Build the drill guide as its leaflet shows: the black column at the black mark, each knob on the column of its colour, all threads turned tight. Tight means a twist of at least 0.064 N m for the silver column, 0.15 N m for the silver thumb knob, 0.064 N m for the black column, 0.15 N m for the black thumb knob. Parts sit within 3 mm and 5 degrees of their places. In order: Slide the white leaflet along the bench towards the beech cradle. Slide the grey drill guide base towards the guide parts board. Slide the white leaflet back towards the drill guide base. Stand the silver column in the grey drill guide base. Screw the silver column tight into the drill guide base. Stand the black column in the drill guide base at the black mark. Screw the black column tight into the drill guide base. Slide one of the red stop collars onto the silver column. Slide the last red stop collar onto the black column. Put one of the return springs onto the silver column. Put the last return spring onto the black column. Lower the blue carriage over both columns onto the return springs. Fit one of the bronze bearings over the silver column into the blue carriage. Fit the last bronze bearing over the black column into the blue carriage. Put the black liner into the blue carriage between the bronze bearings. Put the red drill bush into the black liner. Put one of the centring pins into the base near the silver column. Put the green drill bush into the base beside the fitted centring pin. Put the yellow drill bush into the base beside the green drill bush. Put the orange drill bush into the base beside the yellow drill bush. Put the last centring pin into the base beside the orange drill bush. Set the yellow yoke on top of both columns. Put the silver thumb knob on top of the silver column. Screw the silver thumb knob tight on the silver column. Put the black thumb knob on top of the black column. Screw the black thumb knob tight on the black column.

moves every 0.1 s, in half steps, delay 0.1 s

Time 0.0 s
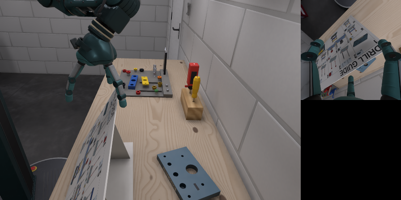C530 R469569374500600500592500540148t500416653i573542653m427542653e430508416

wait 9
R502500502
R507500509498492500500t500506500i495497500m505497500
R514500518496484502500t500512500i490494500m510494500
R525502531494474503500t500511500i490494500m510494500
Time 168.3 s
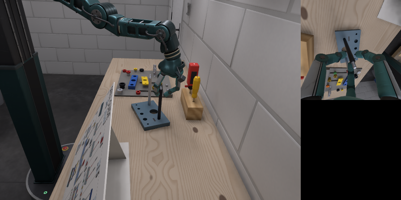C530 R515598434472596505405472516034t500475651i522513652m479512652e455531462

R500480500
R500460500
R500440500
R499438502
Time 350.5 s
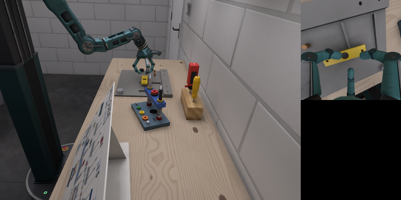C530 R496621533506596472425485436050t500467638i528516638m471517638e420573511

R500510492496522499500
R499508496
hold
hold
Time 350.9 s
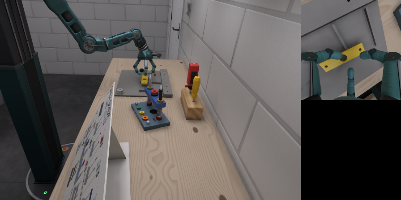C530 R496623532503595470419485444050t500467638i528516638m471517638e420572512

hold
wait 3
R498510499500508500500
R498522499500514500500
R496536501500514500500
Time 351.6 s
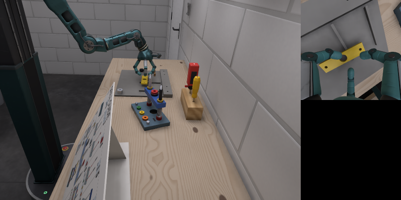C530 R495624532502595469417485447050t500467638i528516638m471517638e420572512

R496544501500512500500
R498538500
R500524500
R500510500
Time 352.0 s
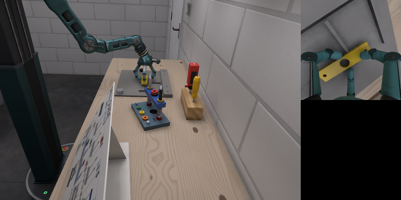C530 R495633532500595469414484452050t500467638i528516638m471517638e420572513

hold
hold
Rt500504499i496498499m504497499
hold
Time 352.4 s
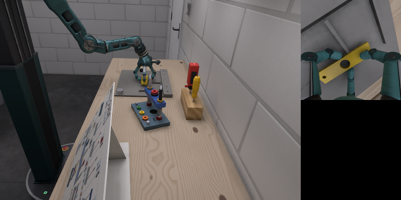C530 R495633532500595469414485452049t500468638i528516637m471516638e420572513

Rt500504499i496498499
Rt500498501i499500500m501499499
Rt500500499i497498499m504497498
Rt500503498i494497497m508495496
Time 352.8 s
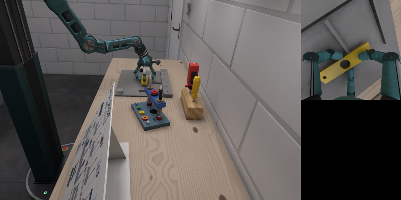C530 R495633532500595469414484452043t500469637i525514636m474515637e420572513

Rt500506497i492495496m509494495
hold
Rt500509496i494497498m508495496
Rt500505498i499500501m505497499
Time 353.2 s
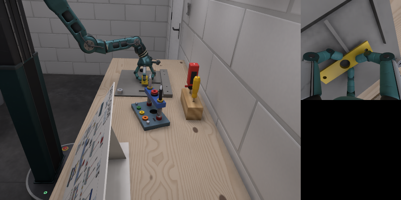C530 R495633532500595469414484452035t500470637i517510633m477513636e420572513

R500492498t500503499i503502503m502498500
R501478498m503498500
R503462487m503497498
R504448464500496500500t500504497i500500499m505496497
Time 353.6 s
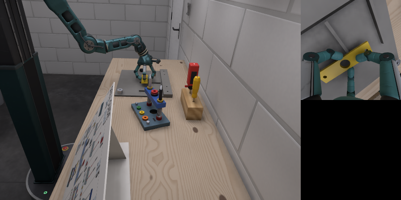C530 R495630531500595469414485452037t500470637i519511635m476514638e420572513

R506438439498492500500t500505497i498499498m507495496
R510430420498490500500t500506497i496498498m508494496
R513424407499488502500t500507497i496498498m508494495
R512422403499488502500m509493495
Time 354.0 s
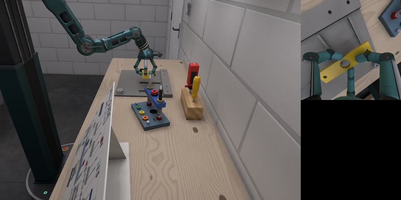C530 R497614515502595469417484446034t500470636i517510633m476514637e420574506

R514420402498488500500t500508497i497499499m509493495
R514420402498486500500t500505498i501500501m507495497
R512424403499486502500t500504498i503502501m505496497
R513428400499488502500i503502501m505495497
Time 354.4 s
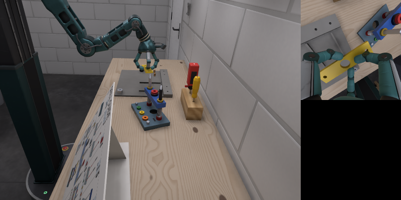C530 R500597493505595469424484438034t500470637i516509633m476514637e426571497

R514436394500488502500t500507496i499500499m508494495
R514446388502488501500t500508496i497498498m509493494
R517460383505488503500m509493494
R516472379507488503500m509493495
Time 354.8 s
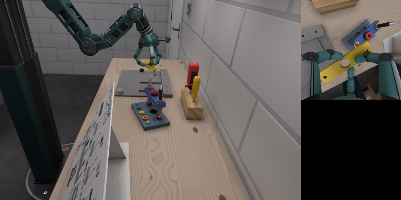C530 R503585469507595471430484430033t500470636i515509632m477513637e434565485

R515486383509488502500t500507497m508493495
R515498392511490502500m508493495
R512504413509492502500m508493495
R508504440506494501500m508493495
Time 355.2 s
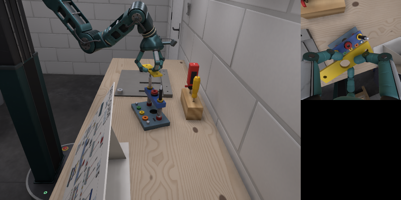C530 R506584448507597478435488425033t500470636i515508632m477513637e438559473

R504504466504498501500m508493495
Rm508492495
Rm508492495
Rm508492495
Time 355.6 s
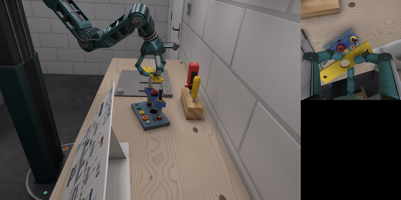C530 R507585442507598481437489423033t500470636i515508632m477513637e439556467

Rm508492495
Rm508492495
Rm508492495
Rm508492495
R500498500m508492495
Rm508492495
Rm508492495
R502504501m508492495
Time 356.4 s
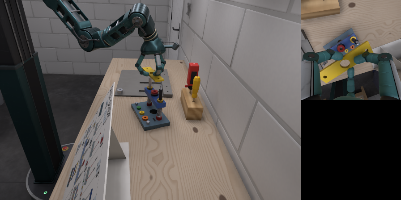C530 R507585442507598480437489423033t500470636i515508632m477513637e439556467

R510512506502500501500m508492495
R514518509503502503500m508491495
R517518510501504504500m508491495
R510516508m507491495
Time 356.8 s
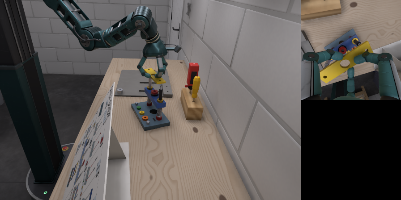C530 R510588444505598482436489424033t500470636i515508632m477513637e441554468

Rm507491495
Rm507491495
R500498500m507491495
Rm507491495
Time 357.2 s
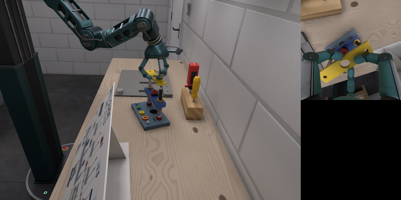C530 R510589444504598481436489424033t500470636i515508632m477513637e441555468

Rm507491495
R500502500m507491495
R500506500m507491495
R500508500m507491495
R500508500m507491495
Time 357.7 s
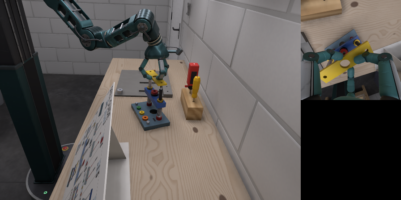C530 R510590444505598481436489424033t500470636i515508632m477513637e441555468

R498510500m507491495
R498510500m507491495
R500510500m507491495
R500510500m507491495
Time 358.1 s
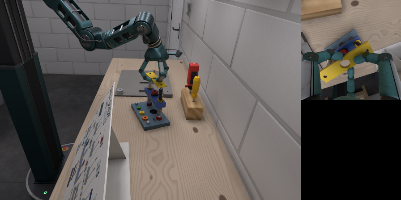C530 R510592444505598481436489424033t500470636i515508632m477513637e440555468

R500510500m506490495
R500508500m506490495
R500506500m506490495
Rm506490495
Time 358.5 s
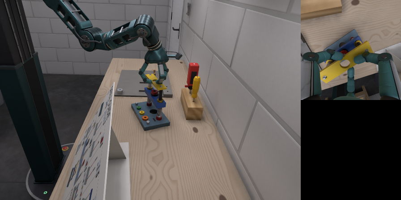C530 R510595444505598481436489424033t500470636i515508632m477513637e440556469

Rm506490495
Rm506490495
Rm506490495
Rt500504498m503495498
Rt500499500m501500500
Ri501501500m499500500
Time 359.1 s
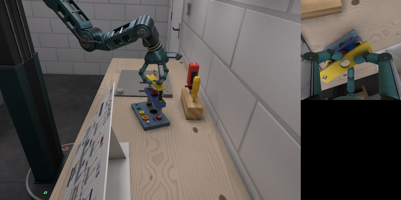C530 R510595444505598481436489424033t500470636i515508632m477514637e440556469

Rt500499502i502501500m499501499
Rt500499504i503502500m498501499
Rt500499504i503502500m498501499
Rt500496506i509505503m494503504
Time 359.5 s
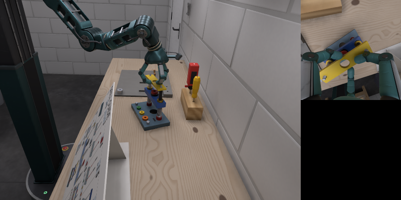C530 R510595444505598481436489424038t500468640i517510632m474515637e440556469

Ri511506507m495503504
Rt500496503i510506507m497502503
Rt500499499i507504505
Rt500502495i505503503
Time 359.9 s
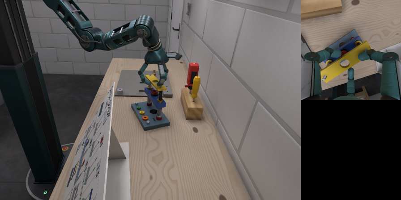C530 R510595444505598481436489424052t500463645i526515637m470517640e440556469

Ri504503503
Ri504502503
Ri504502503
Ri504503503
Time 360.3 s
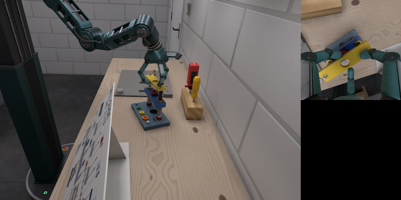C530 R510594444505598481436489424052t500466640i529517639m470517640e440556469

hold
R500500500i505503502
R500490498
R501482498
R502476500i501500500
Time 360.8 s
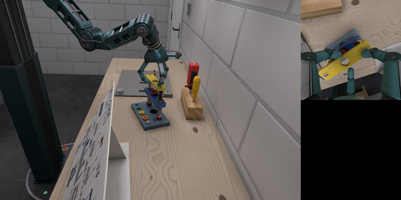C530 R510593444505598481436489424055t500466640i533519641m470517640e440556469

R500482500i498499499
Ri497498499
R500498500
hold
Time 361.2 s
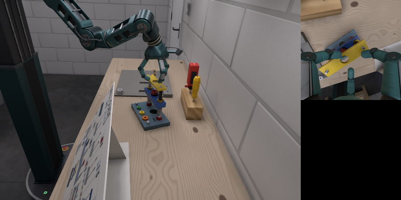C530 R510590444505598481436489424053t500466640i531518640m470517640e441555468

hold
R500496500
R498482500e500482500
R499464502e500464500
R500458500e500456500
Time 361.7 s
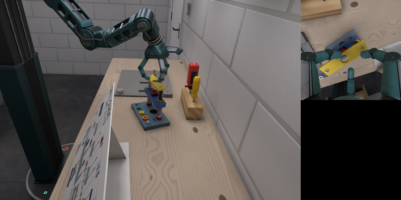C530 R510588444504598482436489424053t500466640i531518640m470517640e441553468

R500462500e500460500
R500472500e500470500
hold
hold
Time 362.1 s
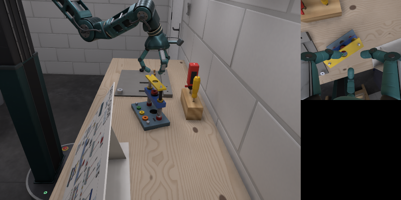C530 R510580444505598481436489424053t500466640i531518640m470517640e441545468

hold
hold
hold
R502502508496492499500t500503497i497498496m503498496
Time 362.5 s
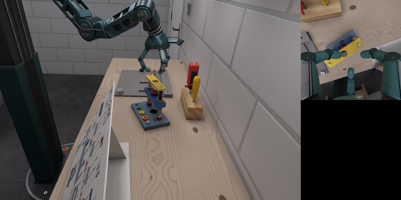C530 R510580444504598481436489424053t500466640i531518640m470517640e441545468

R508506515487482497500t500504497i496497496m504498496
R513512528478468493500i496498497m504498497
R517516539469454491500t500502499i497498499
R520518549463444490500m502499500
